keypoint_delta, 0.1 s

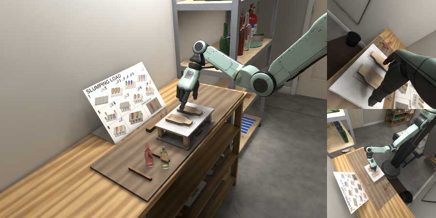R 68 553 991, -11 99 10, -59 1 -81, 82, tips 20 -12 148, 20 125 148, 8 53 90, -13 48 79. Base. Camera 697, -5 50 86, 100 10 0

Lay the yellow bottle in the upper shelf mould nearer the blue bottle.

R494499492506501480508500510t500508501i500487502m500500500r500500500 B500500500
